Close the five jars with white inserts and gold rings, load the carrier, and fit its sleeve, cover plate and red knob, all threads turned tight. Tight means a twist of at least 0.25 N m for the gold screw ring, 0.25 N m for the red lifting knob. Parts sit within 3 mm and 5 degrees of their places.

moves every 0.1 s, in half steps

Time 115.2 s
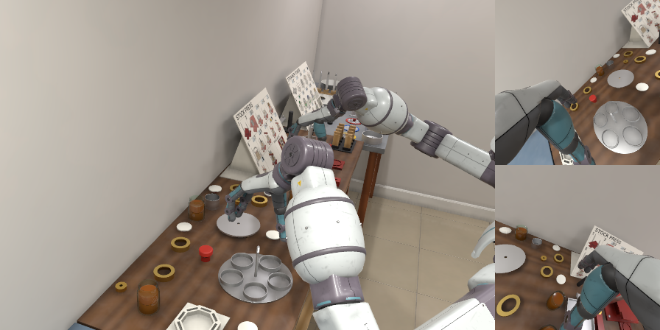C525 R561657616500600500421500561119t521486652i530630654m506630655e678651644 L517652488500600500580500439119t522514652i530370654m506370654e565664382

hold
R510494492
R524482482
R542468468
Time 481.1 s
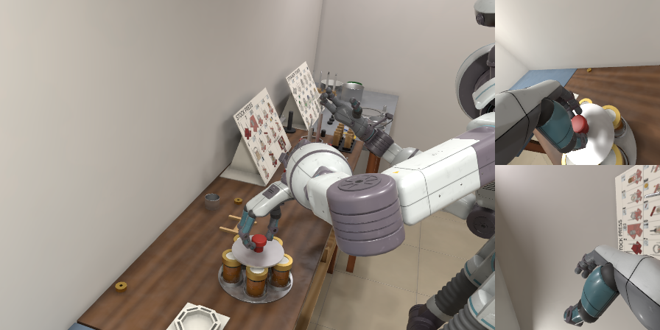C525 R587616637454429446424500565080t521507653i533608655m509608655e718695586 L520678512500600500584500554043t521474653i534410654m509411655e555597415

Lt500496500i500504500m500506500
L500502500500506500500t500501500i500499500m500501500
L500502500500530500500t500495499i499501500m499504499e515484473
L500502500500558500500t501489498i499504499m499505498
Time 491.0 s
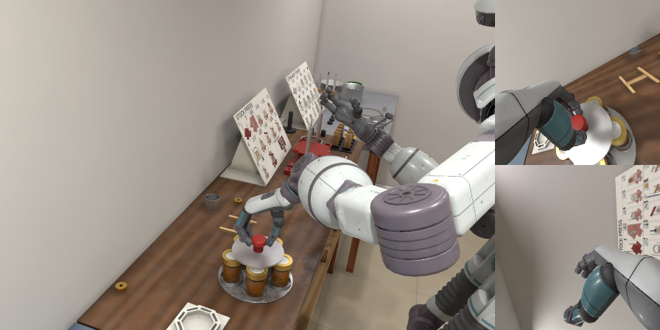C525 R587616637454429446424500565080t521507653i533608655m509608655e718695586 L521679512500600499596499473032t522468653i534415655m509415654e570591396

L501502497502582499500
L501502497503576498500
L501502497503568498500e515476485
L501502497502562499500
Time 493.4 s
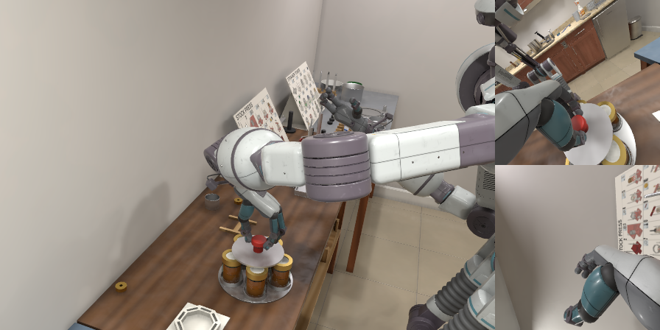C525 R587616637454429446424500565080t521507653i533608655m509608655e718695586 L520679511500600501406500535032t521469653i534417654m509416655e544584434

L500502500497588502500
L500500500497582502500e485482536
L500500500498570501500
L502500499498544501500
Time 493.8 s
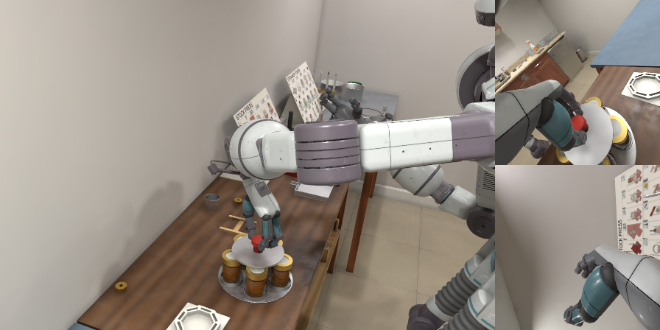C525 R587616637454429446424500565080t521507653i533608655m509608655e718695586 L520679511501600501437500577032t522469653i534417655m509416655e541581441

hold
hold
L500500500499500503500t500488498i499504499m500505498
L500498500t500496499i500501499m500502499
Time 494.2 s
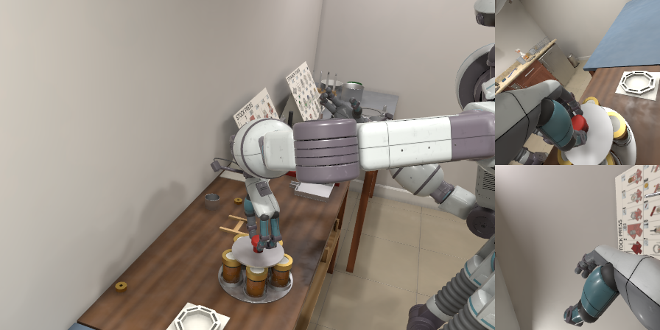C525 R587616637454429446424500565080t521507653i533608655m509608655e718695586 L520679511501600500447500585032t522469653i534417655m509416654e541581441

Lt500501500i500499500m500499500
hold
Lt500501500i500499500m500499500
L499500498500494500500i500499500m500499500
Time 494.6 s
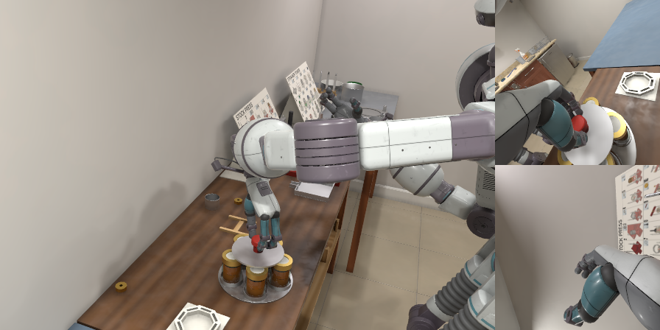C525 R587616637454429446424500565080t521507653i533608655m509608655e718695586 L520679511500600500447500585036t523472654i534415654m509415655e541581441

L499500498500468500500t500503500i500497500m500497500
L499500498500442500500t499506500i500494500m500493500e506508485
L499500498500422500500t499507499i500492500m500492500
L501500497500414500500t499504500e515512464
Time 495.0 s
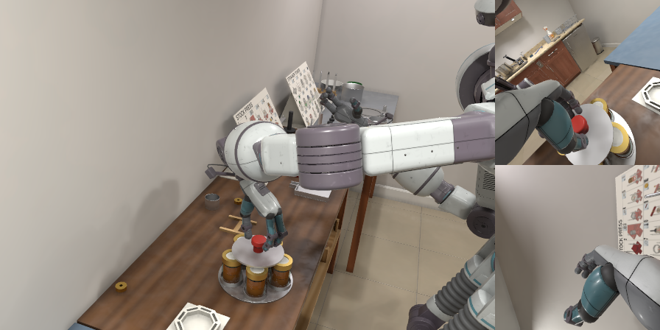C525 R587616637454429446424500565080t521507653i533608655m509608655e718695586 L520679511500600500416500555049t522478653i534408654m509408655e542583439

L501502497500410500500
L499500498501410502500e523510446
L501500497502410499500
L501500497502410499500e535506431
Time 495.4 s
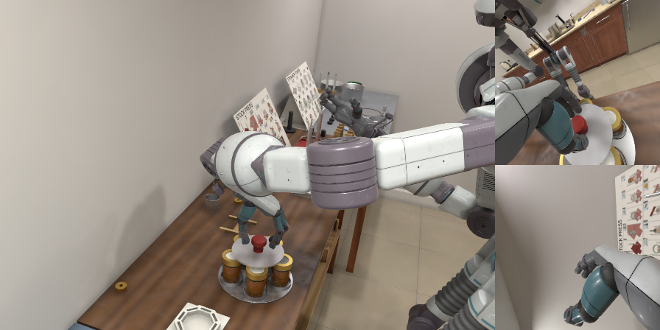C525 R587616637454429446424500565080t521507653i533608655m509608655e718695586 L520679511500600499400500494052t521478654i534406654m509406655e546585429

L501500497502410499500
L501500497503410501500e546500422
L502500499503408501500
L502498499503408501500e554494420
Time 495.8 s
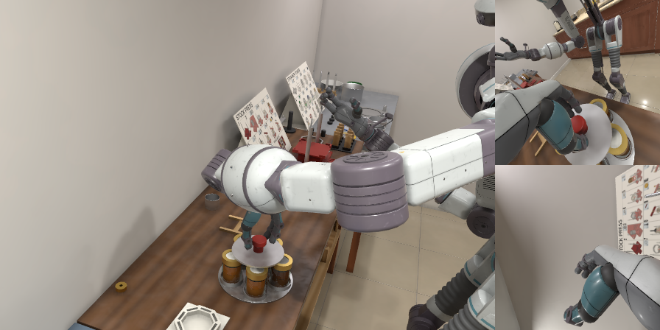C525 R587616637454429446424500565080t521507653i533608655m509608655e718695586 L520679511500600499424499435052t521478654i534406654m509406655e555586414

L502500499503410501500
L502500499503410501500
L502498499503412501500e555488435
L502500499503416501500
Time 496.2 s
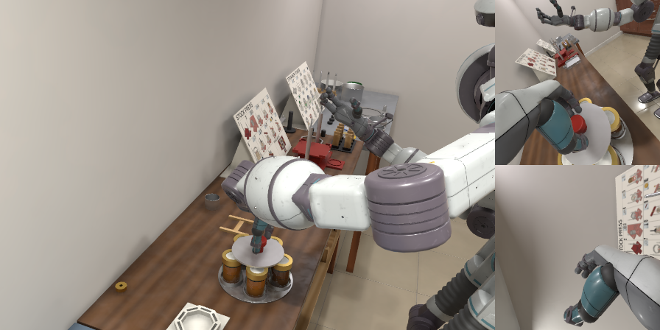C525 R587616637454429446424500565080t521507653i533608655m509608655e718695586 L521680511501600499471499404052t521478654i534406654m509406655e566584400

L501498502502426503500
L501500502502438503500
L501500502501444502500e525484475
L500500500501446502500
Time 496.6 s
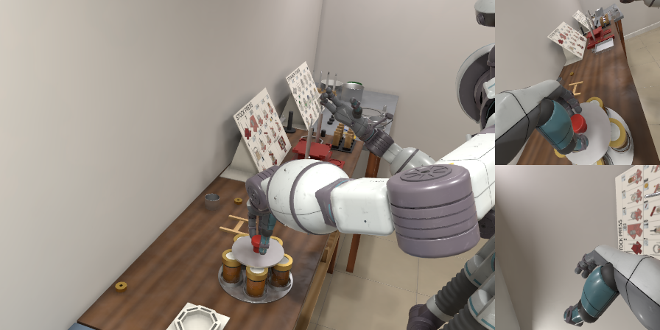C525 R587616637454429446424500565080t521507653i533608655m509608655e718695586 L521679511501600499523499403052t521478654i534406654m509406655e572581394

L501498502501448502500e522512481
L503500501501448502500
L502502499501446502500
L498498501501444502500
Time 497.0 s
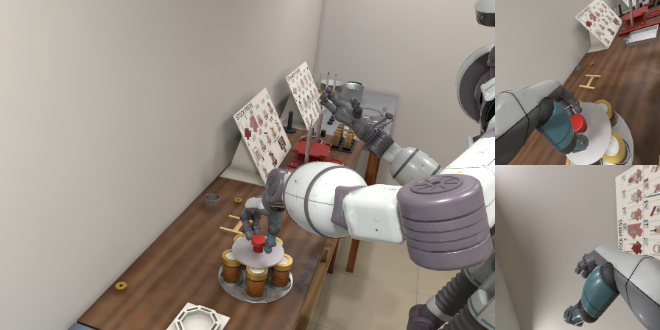C525 R587616637454429446424500565080t521507653i533608655m509608655e718695586 L521679511501600500557499418052t521478654i534406654m509406655e576583391

L498500501501442502500
L499500503499438503500
L501500502499430503500
L498500501499422503500
